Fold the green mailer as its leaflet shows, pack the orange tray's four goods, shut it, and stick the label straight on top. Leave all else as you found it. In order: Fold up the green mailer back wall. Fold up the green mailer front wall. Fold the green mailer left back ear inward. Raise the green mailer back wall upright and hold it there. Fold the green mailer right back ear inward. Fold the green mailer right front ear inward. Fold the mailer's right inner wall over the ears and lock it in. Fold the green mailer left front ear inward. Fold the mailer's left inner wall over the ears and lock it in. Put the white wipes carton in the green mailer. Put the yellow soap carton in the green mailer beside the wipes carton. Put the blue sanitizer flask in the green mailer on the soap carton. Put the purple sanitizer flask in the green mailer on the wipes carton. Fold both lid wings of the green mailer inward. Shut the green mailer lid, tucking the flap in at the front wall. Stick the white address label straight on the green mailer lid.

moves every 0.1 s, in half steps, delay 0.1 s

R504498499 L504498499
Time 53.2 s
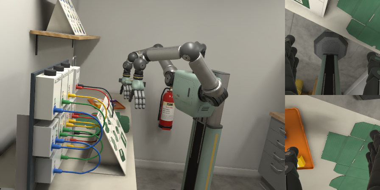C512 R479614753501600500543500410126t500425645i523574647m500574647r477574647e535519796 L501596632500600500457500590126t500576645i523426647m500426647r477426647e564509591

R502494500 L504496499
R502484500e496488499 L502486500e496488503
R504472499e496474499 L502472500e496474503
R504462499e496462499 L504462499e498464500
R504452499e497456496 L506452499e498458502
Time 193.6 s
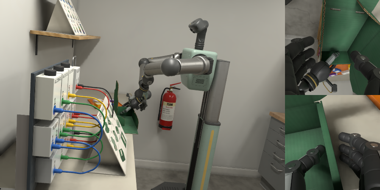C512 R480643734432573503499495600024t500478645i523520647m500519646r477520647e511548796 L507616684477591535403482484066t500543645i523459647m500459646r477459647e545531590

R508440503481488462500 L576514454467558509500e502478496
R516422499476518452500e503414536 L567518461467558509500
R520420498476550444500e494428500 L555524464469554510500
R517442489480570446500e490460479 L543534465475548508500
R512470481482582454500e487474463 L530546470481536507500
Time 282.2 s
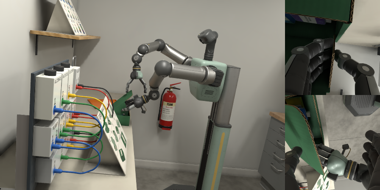C512 R502595713512597480599490508116t500432645i523566646m500566647r477566647e536508790 L482622681416554495509506401000t500508644i523494646m500494646r477493646e536539623

R526506507500498500500 L506496500500502500500t500501500i500500501m500501500r500501500
R524506505500496500500 L508496500502504500500i500499500m500499500r500499500
R518502503 L508496500506506502500e507478482
Rt500501500 L508496500508510502500t500500499i500499499m500499499r500499499e514468471
R504500500 L510494499510514501500t500501499i500497500m500498499r500499499e525458455
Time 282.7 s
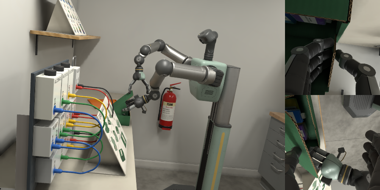C512 R507597715512597480599490511117t500431645i523566646m500566647r477566647e537509793 L483622681416554499507508401001t500511644i523493646m500492646r477491647e537536620

L514492499512518501500t500505499i500493500m500494500r500495499e531454450
Rt500501500 L518488501514522503500t500509500i500490501m500491501r500491500e533450456
L524484499514522503500t500508501e533462456
L528480500514522503500t500505501r500496501e537492440
Rt500502500 L530480500516526503500m500498500e549528421
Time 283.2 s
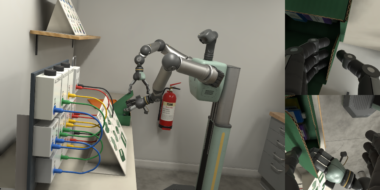C512 R507597715512597480599490511117t500432645i523566646m500566647r477566647e537509793 L488619681416551520488519403017t500519644i523484646m500484646r477482646e547526605

L532476494520530505500i500499500e568550398
L533476484524534505500i500499500m500499500e586556395
L530482464524536505500e606554398
L519486441518530501500e615538410
L507484420505512486500e616514427
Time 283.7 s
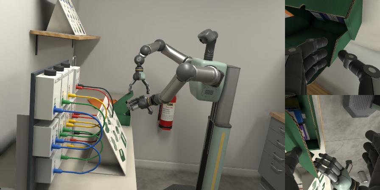C512 R507597715512597480599490511116t500432644i523566646m500566647r477566647e537509793 L496614676425542552461536415019t500519645i523482647m500482646r477482647e572538578

R506502502 L489478411492496469500e595498451
R522526505500500502500 L450476431484488461500e523478491
R540552506t500502501 L410482455480486459500e444466531
R544566508500500502500 L389484480480484457500e396454562
R538570506500502504500t500501501 L388488500482484457500
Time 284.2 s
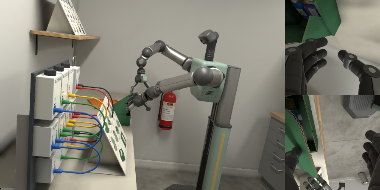C512 R513604715510597480599492511115t500433645i523566646m500566647r477566647e536514796 L483610657439566544476537410020t500520645i523482647m500482646r477482647e573532578

R534574506500502504500 L416494531482486463500
R530574504500502504500e488538501 L444500561484486467500
R524576503500502504500e486538495 L451510585484488467500
R518572503500500504500 L448520603484488469500
R508544504t500501500 L448528609486490473500
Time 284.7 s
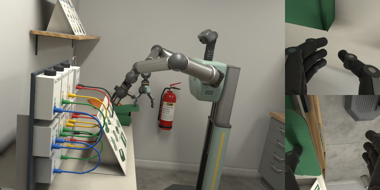C512 R520625716506598480599496509116t500432645i523566646m500566647r477566647e533524797 L463611670462589526500528404020t500520645i523482647m500482646r477482647e543524612

Rt500501500 L456534608489492477500
L478538611495494486500
L498544608e473536615
Rt500499500 L506544574
L506538536
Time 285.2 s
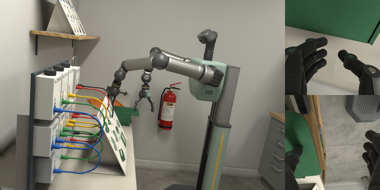C512 R520628716506598480599496510115t500433645i523566646m500566647r477566647e533525797 L456623700475595518509521403020t500520645i523482647m500482646r477482647e532532645

L504532508500500502500
L502524500
L502518496
hold
Li500499502
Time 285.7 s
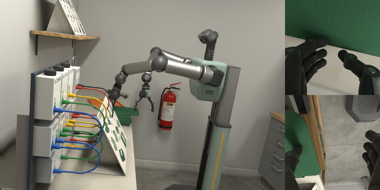C512 R521628716506598480599496510116t500432645i523566646m500566647r477566647e532525797 L456627703474595519509522403020t500520645i523482645m500482646r477482647e532535647

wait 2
Li500498503
R500500498
R498500498 Li500498504
hold
R500498498 Li500497504
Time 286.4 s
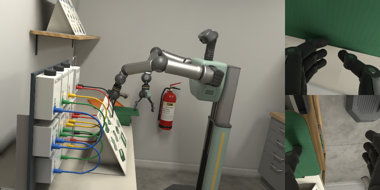C512 R520628716506598480599496510116t500432645i523566646m500566647r477566647e532526797 L456627703475595519509522403020t500520645i523483646m500482646r477482647e532535647

hold
hold
R512512497500504504500 L502516494i500496503
R524528495499506510500 L502514494
R522542497499506514500 Li500496503
R514554499499504516500t500504501 L502514496i500496503
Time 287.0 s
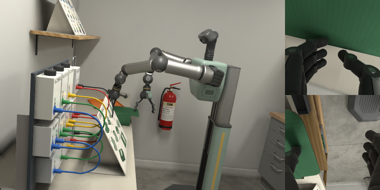C512 R523632715499598479600502507121t500427644i523566646m500566647r477566647e532528797 L456627703475595519509522403020t500520645i523483647m500482646r477482647e532535647

R506558498499504514500t500508502 Li500496503
R500562500499504512500t500511503
R504570498501504512500t500511503e489540481
R510572495501504514500t500508502
R504560494499506518500 Li500495502
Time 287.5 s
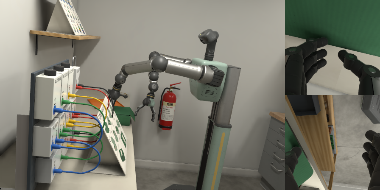C512 R524644714483596478598518503115t500433645i523566646m500566647r477566647e530536794 L456627703475595519509522403020t500520645i523483647m500482646r477482647e532535647

R492534496499506524500
R494510498499504522500t500498500
R496494496499502514500t500496500
R500478498t500495499 L504512496
R500462498500500494500t500494499 L504510498
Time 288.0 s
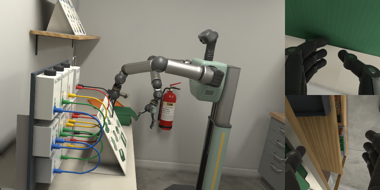C512 R524652713465591478593536499110t500439647i523566646m500566647r477566647e528543788 L456627703475595519509522403020t500520645i523482647m500482646r477482647e532535647

R498448500501498486500t500493498 L504510498
R492440500501496484500t500492498 L504510498
R480432501501496484500t500491497e513444523 L504508498
R470430500501496484500t500490497e515442523 L504508500i500496502
R456440497501496488500 L504508500
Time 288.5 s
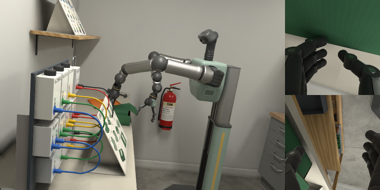C512 R522638714475594478597525501113t500435646i523566646m500566647r477566647e531530794 L455626702474595519509522403020t500520645i523481647m500482646r477482647e532534647

R448458497500498492500t500493497 L504510498
R442482497
R450502497t500501500 Li500497502
R472504498
R494500500t500503501 L508508498i500499501
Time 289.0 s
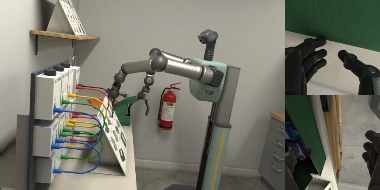C512 R510632713480596478598521502120t500428643i523566646m500566647r477566647e531528794 L454626702474595519509522403020t500520645i523479647m500482646r477482647e532534647

Rt500503501 Li500501500
hold
R506500500 Li500502500
R530502502 L512498501498504500500i500503500
R560506501 L514488503498506500500
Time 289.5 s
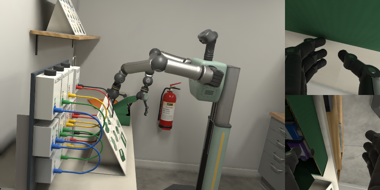C512 R509632713480595478598521502117t500432644i523566646m500566647r477566647e531528795 L454626703474595519509522403020t500520645i523479647m500482646r477482647e532534647

R582504503e500498500 L512486501i500503500
R588500505e500492498 L512488499i500502499
R574496504 L512496499500502500500i500501499
R556494501 L510504499
R534490500 L508510500
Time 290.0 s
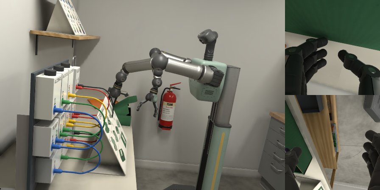C512 R529632714480595478598521502117t500432645i523566646m500566647r477566647e531527794 L457624703475595519506521402020t500520645i523483647m500482646r477482647e532532645

R518486499500500498500 L510512499
R508478500500498492500 L512518499
R500470502501498486500 L512520499i500499501
R494472502501498486500 L510520499
R488480501501496486500 L508520500
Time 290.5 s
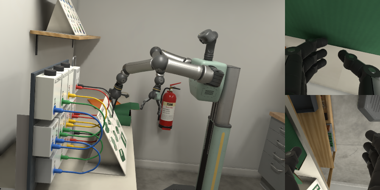C512 R532627715487597478599514503117t500432645i523566646m500566647r477566647e533523796 L458626703474595519506521403020t500520645i523482646m500482646r477482647e532534644

R476486501501496486500 L508520500
R468492500501498486500 L506518498
R468512500 L506520498
R474532499 Li500499502
R484542499 Lt500501501i500499502
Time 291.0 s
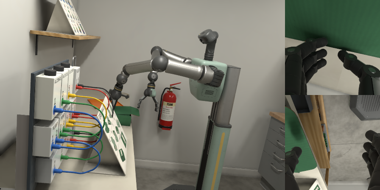C512 R525627715497598479600504505117t500432645i523566646m500566647r477566647e533526797 L458627703474595519506522403019t500519644i523482646m500482646r477482647e532534644

R494538500e492518492
R498522500
hold
Lt500503502
hold
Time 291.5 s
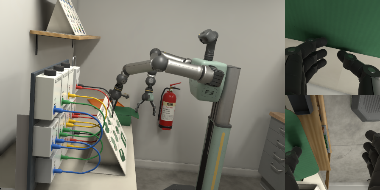C512 R524633715497598479600504505116t500432645i523566646m500566647r477566647e532528796 L458627703474595519506521402018t500518644i523481647m500482646r477482647e532534644

R500500500 Lt500504502
R506508500500500502500
R510516503 L506516502
R508516502500500502500 L508508500502498502500t500505502i500500501
R502510500 L510500501506498504500
R502506500500500502500t500501501 L516500499512498509500t500505502
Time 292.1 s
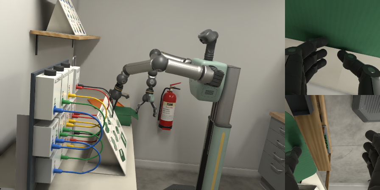C512 R525636715495598479600506505117t500432644i523566646m500566647r477566647e531530796 L459627703474595519506521403018t500518645i523482647m500482646r477482647e532534644

R504506500 L520504497513498511500i500500499
R504514498502502504500 L518510497510498507500
R500524498500502508500 L512518501
R494530500500502508500
R492532502500502506500 L508518502
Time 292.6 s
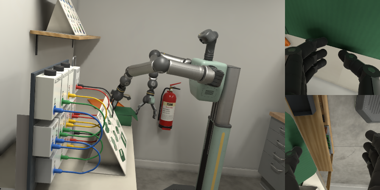C512 R525639715489597478599512504116t500432645i523566646m500566647r477566647e530533795 L460626702466591525506529404019t500519645i523482647m500482646r477482647e534535634

R494524502t500501500 Lt500504501
hold
hold
Rt500499500
R498506502
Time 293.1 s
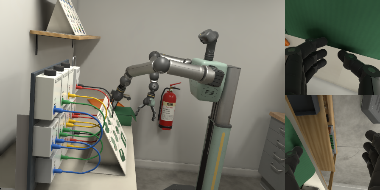C512 R524642714485596478599516503115t500434645i523566646m500566647r477566647e530534795 L460627702466591525506529404019t500519644i523482647m500482646r477482647e534535634

R504494504501498490500 L510514505
R510480505501496486500t500498500 L510508505t500505502e500500502
R510474505501496486500 L510498505t500506502e500494504
R508478502501498490500 L512486505498500498500
R504486500t500497499 L528480506486500495500
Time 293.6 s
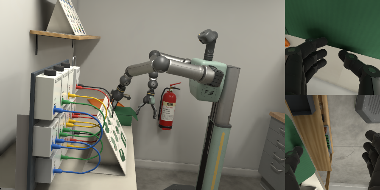C512 R526638715492597478599509506114t500434646i523566646m500566647r477566647e531532796 L460626703467591525506528404022t500522646i523482647m500482646r477482647e534534634

Rt500497499 L544480507472500492500t500501500
Rt500497499 L544492506468498494500t500497499
L534506506472498494500t500496499
L518516503
L506518500
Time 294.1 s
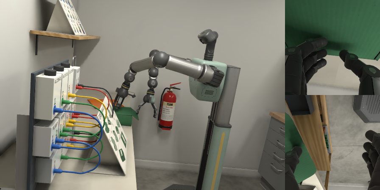C512 R526637715493597478599508506116t500432645i523566646m500566647r477566647e531531796 L470625704472596504507506400022t500522646i523482647m500482646r477482647e533528646

R500506498t500498499 L502514496500500500500
R500510498500502502500
L502506496498500500500
hold
Li500501501
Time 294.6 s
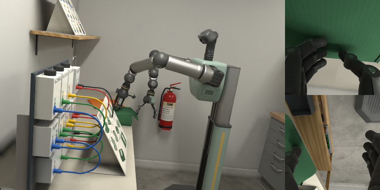C512 R526638715492597478599510505117t500431644i523566646m500566647r477566647e531532796 L469626704472596503508506400020t500520645i523481646m500482646r477482647e533529648

hold
R500506500502500500500
R496520500502498504500t500500501 L504508498
R492534500500498508500 L506508498500498500500
R490530499t500501501
R488522499t500502501 L504508498498500500500
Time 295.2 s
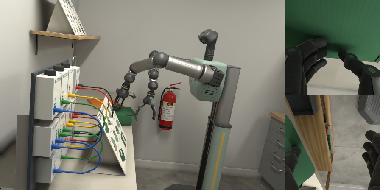C512 R525641715486597478599515506118t500430644i523566646m500566647r477566647e531534796 L470626704472596503509506401020t500520645i523482646m500482646r477482647e533529648

R486522499 L502506498
R484528499502500496500 Li500500501
R486548497502502504500e493528486 L500506498
R492560494499506516500e489540477
R495556490499508524500 Li500497502
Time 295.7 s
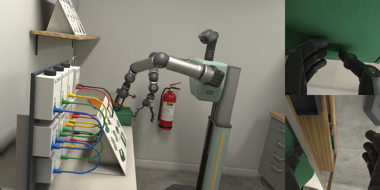C512 R522648715479595478597523505113t500435646i523566646m500566647r477566647e529540793 L469626704472596503509506401020t500520645i523485646m500482646r477482647e533529649

R493536490497506526500t500496499
R496514496497504520500 L506504498i500496502
R500502498499502512500t500496499 Li500495502
Rt500496498
Li500495502
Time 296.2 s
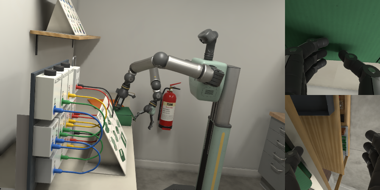C512 R521654713461589477592540500114t500434646i523566646m500566647r477566647e528546789 L469626704472596503509505401020t500520645i523484646m500482646r477482647e533528648

R498496498500500500500t500495498 Li500495502
Rt500494498 Li500494502
R498494498
R498486500500492496500t500493498 L504500500
R496474502500484492500 L504496500i500493502
R494462502501488490500t500493498 L502490500
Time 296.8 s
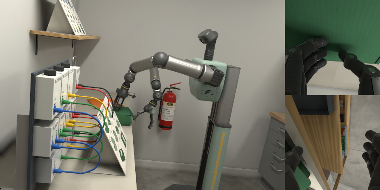C512 R521653714464590476592538503115t500434645i523566646m500566647r477566647e528545790 L470625704472596503509505401020t500520645i523481647m500482646r477482647e533528648

R494458500501494488500 L502486500
R492454500503496486500t500495498 L500482498i500499500
R492454498503496486500e506458506 L498482498
R494468498 L498488498i500501500
R498486498500498496500t500498499 Li500502500
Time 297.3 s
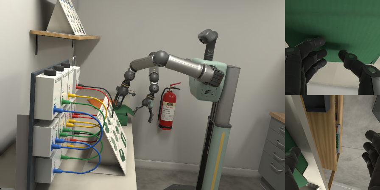C512 R519642714475594476596528509119t500429644i523566646m500566647r477566647e530534795 L469621704472596503509505401020t500520645i523478648m500482646r477482647e533526648

Li500503499
Rt500499500 Li500503499
Rt500501500 Li500503499
hold
Rt500502501 L502498498
L502496498
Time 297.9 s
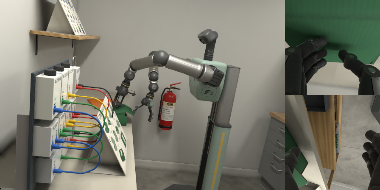C512 R519642714476594476596527509118t500430644i523566646m500566647r477566647e530534795 L469621704472596503509505401020t500520645i523481647m500482646r477482647e533526648

Rt500502501
hold
hold
hold
R516500501 L471492490500496500500
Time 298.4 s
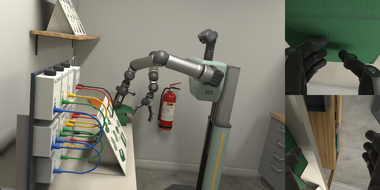C512 R519642714476594476596527509117t500432645i523566646m500566647r477566647e530534795 L469621704472596502509505401020t500520645i523482647m500482646r477482647e533526648

R532500504 L437490482500494500500
R540504506500500494500 L421502479500492500500e497526556
R540508506503498488500 L425518480500492500500
R532510506503498486500 L451522487500494502500
R522510503503498488500 L478520493
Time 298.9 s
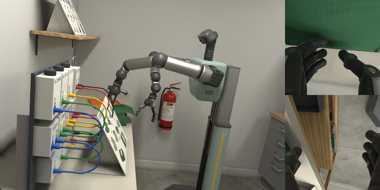C512 R527643715481595477597522511117t500432645i523566646m500566647r477566647e530535795 L452623699473596501515505401020t500520645i523482647m500482646r477482647e532533660

R514508501503498488500 L496516496
R512506499501498488500 L504516496
R508506500501498490500 L506516496500500500500
R504506500500498492500 L506518496
L512516499i500499501
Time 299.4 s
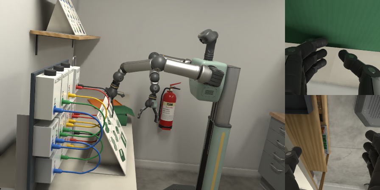C512 R530645716491597478599512512117t500432645i523566646m500566647r477566647e530536796 L450626700472596501515506401020t500520645i523482646m500482646r477482647e532536661

L522512499
R500498498 L534510502i500498502
R498498498 L540510504
R494498498 L540510506i500497503
R490498497 L534510506i500496503
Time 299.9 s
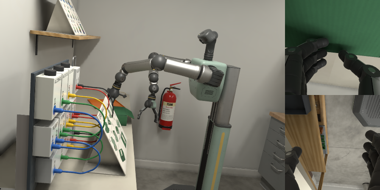C512 R530646716493597478599510513117t500432645i523566646m500566647r477566647e530537796 L454626700472596501516506401020t500520645i523484645m500482646r477482647e532534657

L522510503i500495503
Li500493503
hold
Li500492504
Li500492504
Li500491504
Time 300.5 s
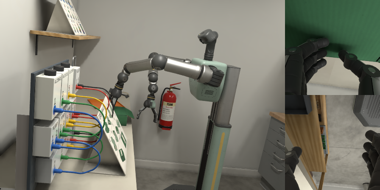C512 R528646716493597478599510513117t500432645i523566646m500566647r477566647e530537796 L458626701472596501516506401020t500520645i523485646m500482646r477482647e532533655

R496484500 L500510498
R490458497e504466498 L486506493i500490504
R484440497500500498500 L469504488
R478438497502498496500 L457506487i500490503
R466452496502498496500 L458508492
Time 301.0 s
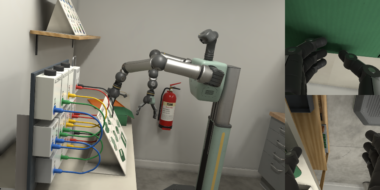C512 R525635716494597478599509513117t500432645i523566646m500566647r477566647e532529797 L452626699473596502515506401020t500520645i523480648m500482646r477482647e532535660

R452474493500500496500 L466510492i500494502
R456498495500500496500 L476512495i500496502
R472516496 L490516495i500497502
R486528497500500502500 L500518496i500498502
R492536498500502508500 Li500497502
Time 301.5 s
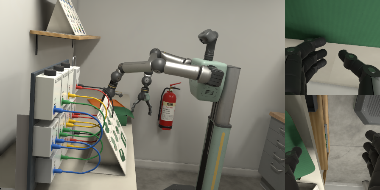C512 R516634715496598478599507514116t500432645i523566646m500566647r477566647e531528795 L447626699473596502515506401020t500520645i523479647m500482646r477482647e533539666

R494536496499502510500 Li500498502
R494536498500502508500
R496538498500502506500t500501500e494520492 Li500499502
R506548498500502504500
R508546496500502506500
